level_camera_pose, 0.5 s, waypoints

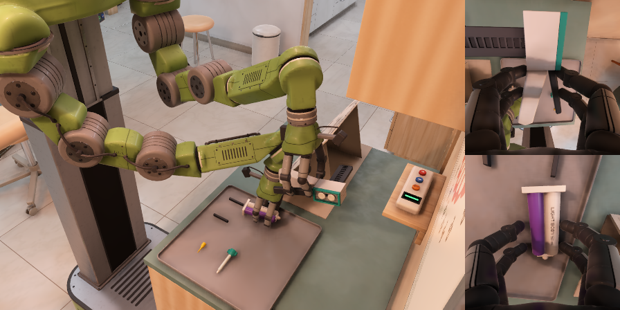R 102 814 774, -8 100 3, 41 0 91, 48, tips 19 -32 147, 18 32 147, -18 32 146, -18 -32 146. L 162 572 628, 13 97 -21, -55 -11 -83, 34, tips 19 23 145, 18 -27 146, -18 -35 147, -18 31 145. Base. Camera 1597, 0 61 79, 100 0 0
R525704444492600503541500591048t500500500i500500500m500500500r500500500 L541643407513597479445489417034t500500500i500500500m500500500r500500500 B500500500

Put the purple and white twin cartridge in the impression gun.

R527704443487599505541500591048 L541643407513597479445489417019t500475489i500542478m500545481r500461485
